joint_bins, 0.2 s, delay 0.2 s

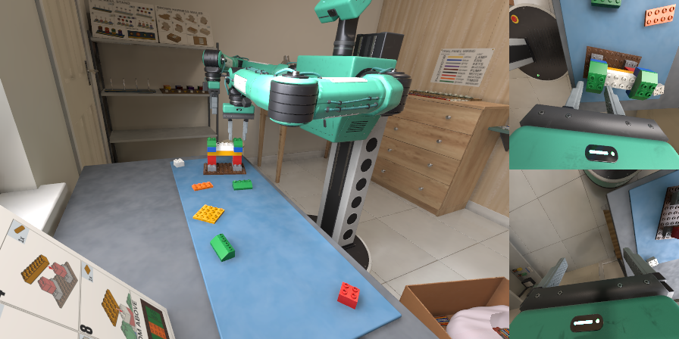R joints 99 67 -90 124 -83 96 -113, 464 -320 192, 0 -1 -100, 18 98 -1, 110. L joints 89 13 -87 110 90 -92 -9, 447 -49 136, 0 0 -100, 97 -26 0, 41. Torso joints 517. Base. Camera 776 788 401, -40 -82 -40, -91 42 6

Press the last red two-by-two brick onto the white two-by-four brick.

128 128 128 128 128 128 128 255 131 138 133 134 134 124 130 96 128 128 128 128
